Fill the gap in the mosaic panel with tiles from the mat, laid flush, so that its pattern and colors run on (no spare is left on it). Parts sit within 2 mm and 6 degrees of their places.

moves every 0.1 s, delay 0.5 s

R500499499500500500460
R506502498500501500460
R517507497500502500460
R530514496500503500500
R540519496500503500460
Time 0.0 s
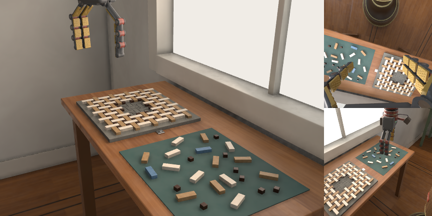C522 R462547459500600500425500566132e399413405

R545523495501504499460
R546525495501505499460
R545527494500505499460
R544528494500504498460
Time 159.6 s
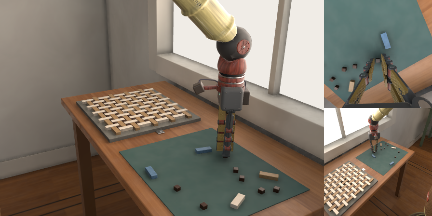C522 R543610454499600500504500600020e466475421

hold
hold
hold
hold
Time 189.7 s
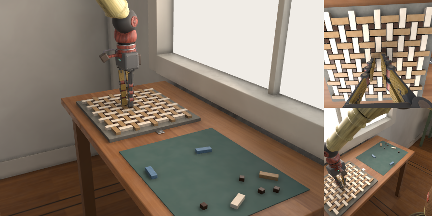C522 R469607534500600499451501587017e426469465

R503484493500502500500
R512480483501504500500
R520484471500506500500
R526489463500507500500
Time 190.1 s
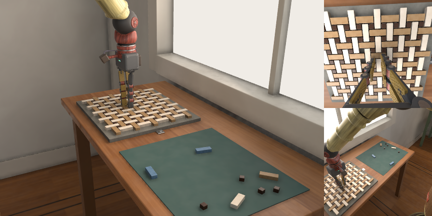C522 R469607534500600500451500587017e426470466

R529494460500507500500
R530497457500507500500
R529499456499507501500
R530498457500508500500
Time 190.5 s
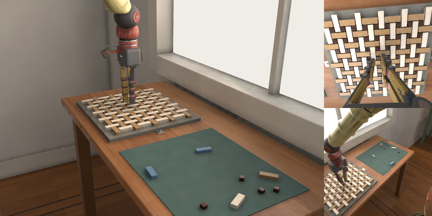C522 R473602530500600500455500589018e427465462

R530498457500508500500
R530498457499507500500
R530498457499507500500
R529499457499508499500
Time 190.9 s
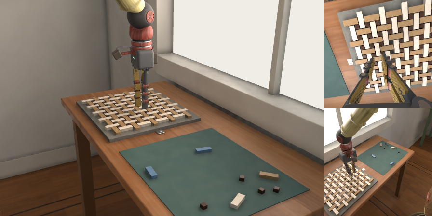C522 R485600512500600500464500593021e433460453

R529499457500508499500
R529498458500507500500
R530498458499507500500
R530498458499508499500
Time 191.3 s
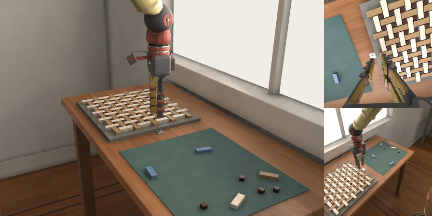C522 R499600494499600500475499597021e441458444

R529499457499508499500
R529498457500507499500
R528498457500507500500
R529498458499508500500
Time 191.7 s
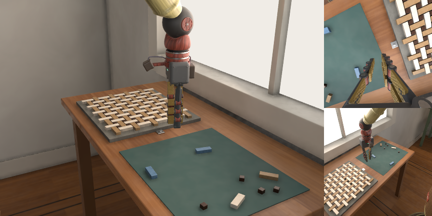C522 R510600478499600501485499599021e448458434

R529498459499508499500
R529499459499507499500
R528498459500507499500
R525501462500508500500
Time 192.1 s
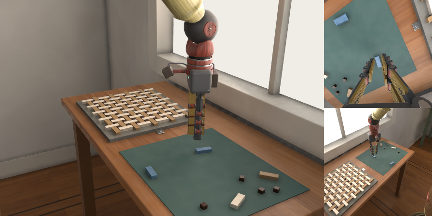C522 R523600460499600501496499600021e455459424

R522504467499508499500
R516509475499507499500
R510512484499506499500
R504512492500505499500
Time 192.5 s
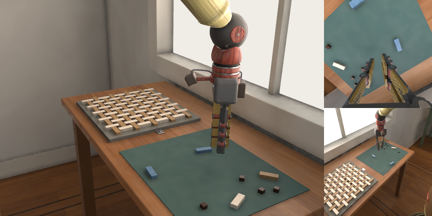C522 R537600442499600500508500600021e462462414

R501508498
R499503500
hold
hold
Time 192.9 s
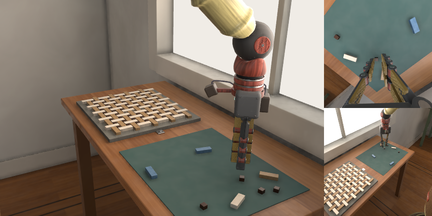C522 R547603428499600500519500598021e467467407

hold
hold
R498498500
R497498501
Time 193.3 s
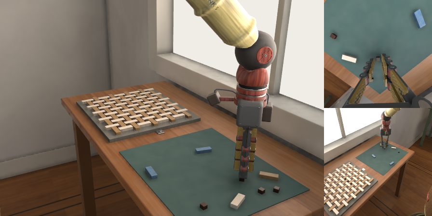C522 R548608426500600500524500597021e469471406

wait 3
R499502500
R499506500
R499506499
R499503500500501500500
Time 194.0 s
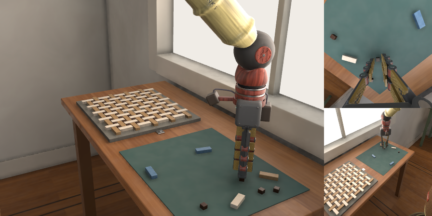C522 R548607426500600500523500597021e469470406

R499501500
R498500500
hold
R499498500500500500488
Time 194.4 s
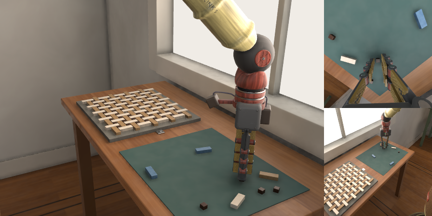C522 R548609426500600500523500597021e469472406

R499498500
hold
hold
hold
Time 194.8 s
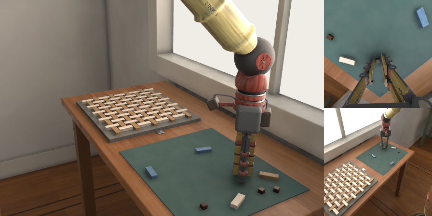C522 R548611426500600500524500597021e470473406

hold
hold
hold
hold
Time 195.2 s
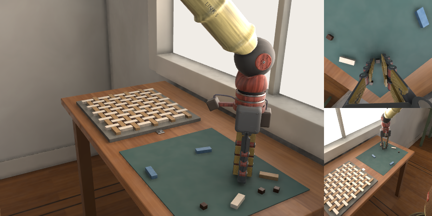C522 R548611426499600500524500597021e470473406

hold
R498490500500499500500
R497481502500498500500
R491475512500496499500
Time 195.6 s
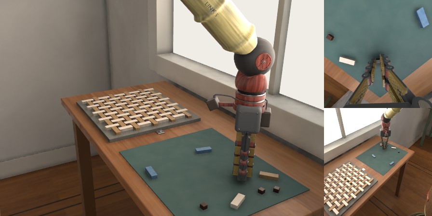C522 R548611426499600500524500597011e470473406

R483475523500494500500
R476482535500492500500
R473489541500492500500
R471496544500492500500
R472497544500492500500
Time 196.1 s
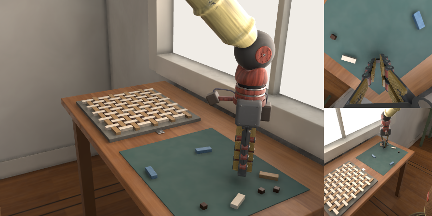C522 R548607426499600500523500597011e469470406

R470498544500492501500
R470498544500492501500
R471498544500492500500
R471498544501491500500
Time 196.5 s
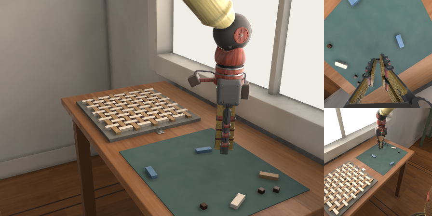C522 R537600442500600500511500599011e462463413

R471498544501491500500
R470498543501492501500
R470498543500492501500
R471498544500492500500
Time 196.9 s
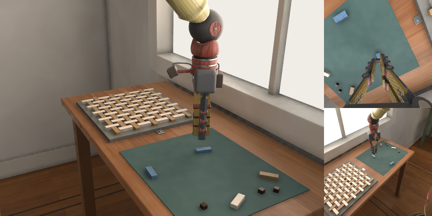C522 R527600459500600499500501600011e456460424

R471499544501492500500
R471498544501492500500
R471498543501492500500
R471498544501492500500
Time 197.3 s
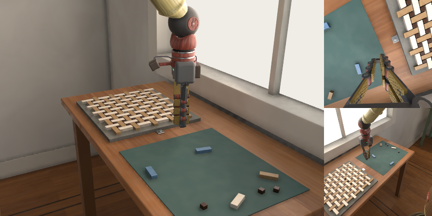C522 R513600481500600500486500599011e449460434

R471498543501492501500
R472499542501492501500
R475501537500492500500
R479503532500492500500
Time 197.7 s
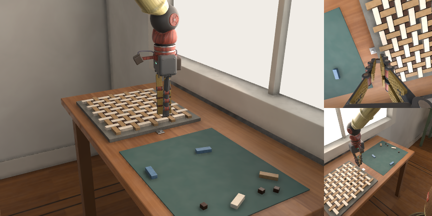C522 R500600500500600499474501597011e443461444

R484506524501492500500
R489508515501493500500
R494507507501495500500
R498505502501497501500
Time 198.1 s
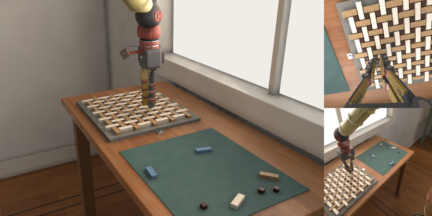C522 R488600519500600499462500593011e436464454

hold
hold
R500498498
hold
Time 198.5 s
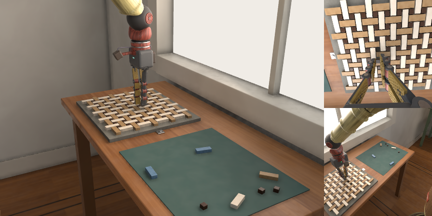C522 R482604529500600499453501588011e432469461

hold
R500498499
R501498498
hold
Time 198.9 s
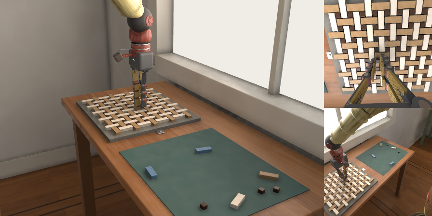C522 R481605529499600500451500587011e432470462

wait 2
R500501498
R500503498
R500503498
R501501499500500499505
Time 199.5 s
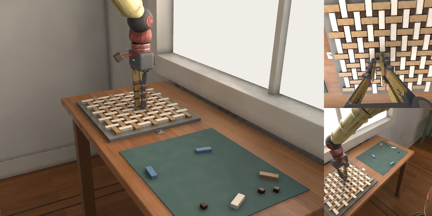C522 R482605529499600500451500587011e432470461

R500500499
hold
hold
hold
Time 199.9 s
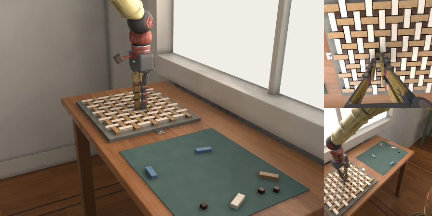C522 R482607528499600500451500587011e433471462

hold
R498496503
R495494507
R495496507
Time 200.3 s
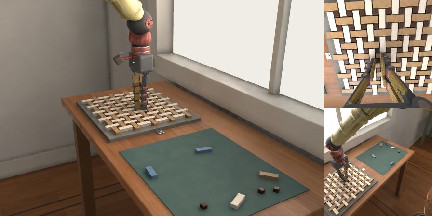C522 R482607529500600500451500587015e433471462

R497500503
R500502500
R501501499
R500500499
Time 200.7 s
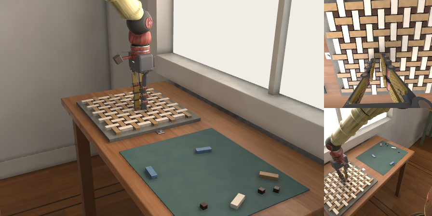C522 R481607530500600500451500587017e432471462

hold
hold
R500492496500500500504
R501484492
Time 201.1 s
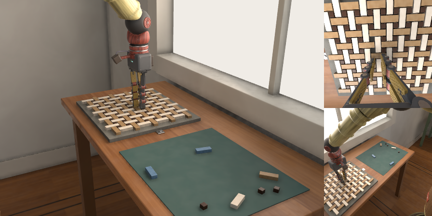C522 R480607531500600499451501587017e432472463

R506480480
R510483466500499500500
R514489455
R516494451500499501500
R516498449500499501500
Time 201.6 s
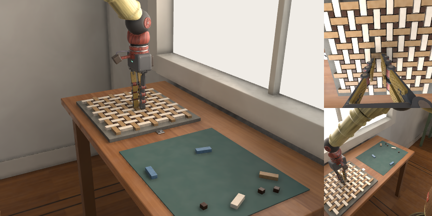C522 R480607531500600499451501587017e432472463

R516498448500499500500
R516498448
R516498448499499500500
R515499447
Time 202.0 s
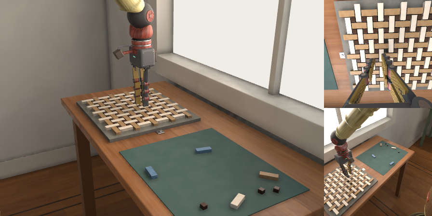C522 R483601521500600500450500587020e433463455

R516499448499499500500
R516498448
R516498449499499500500
R515498449
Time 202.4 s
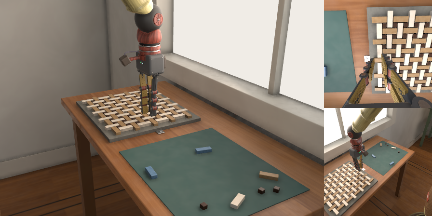C522 R490600499500600501449499586020e437456444

R515499449499499499500
R515499448499499499500
R515498449499499500500
R515498449499499500500
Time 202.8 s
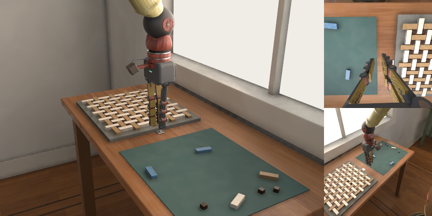C522 R499600474499600500448499585020e442452432

R515498449
R515498449500499499500
R515498449
R515498449499499500500
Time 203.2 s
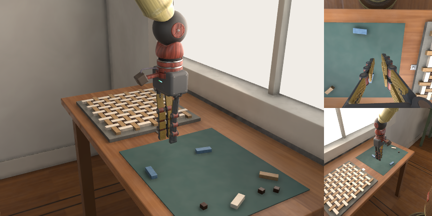C522 R506600452500600500447500584020e446450420

R515499450
R514502455499499500500
R511505462499499499500
R507509472499499499500
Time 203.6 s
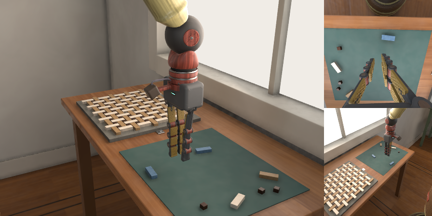C522 R513600430500600501445499584020e450449408

R504511481
R502511490499499500500
R501508497
R499504500
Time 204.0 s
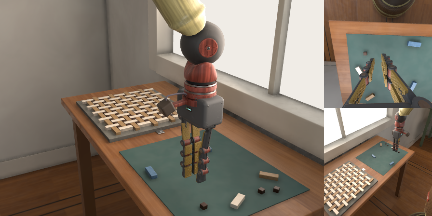C522 R519600411499600501444499583020e454450396

hold
Re505498501
hold
hold
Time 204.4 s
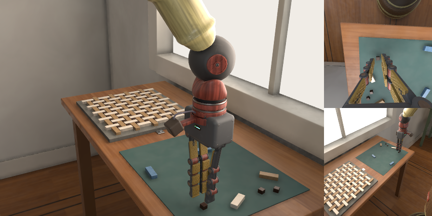C522 R523605400499600501443499582020e458454392

R498502500
R498506500
R498507500
R499504500
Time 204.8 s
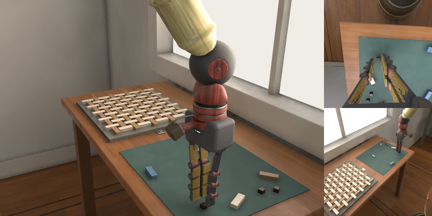C522 R523607400499600500443500582020e459455392

R499501500
hold
R499499500500500499489
hold
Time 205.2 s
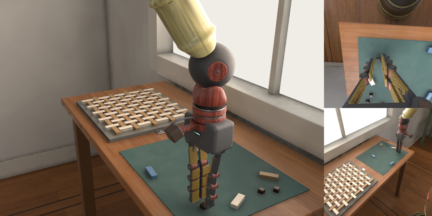C522 R522609400499600500443500582020e460456392

R498498500
hold
hold
hold
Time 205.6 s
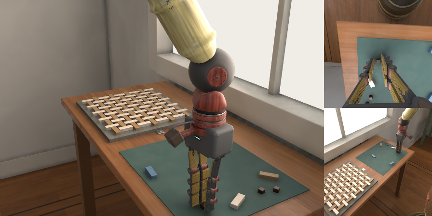C522 R523611400499600500443500582020e460457392

hold
hold
R499498500500500500497
hold
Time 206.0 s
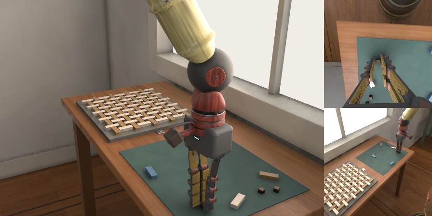C522 R523611400500600500443500582017e460457392

hold
hold
hold
hold
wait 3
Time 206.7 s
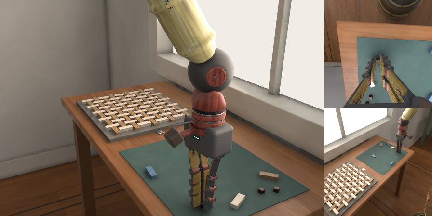C522 R523611400500600500443500582012e460457392

R498498501
hold
R498498500
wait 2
R498490501
R497482503
R494475514
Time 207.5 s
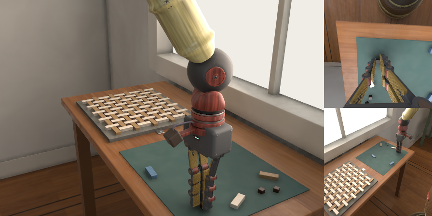C522 R522611400500600500443500582011e460457393

R489476526500501500500
R485482539
R482491546500501501500
R480496548500501501500
R481498548
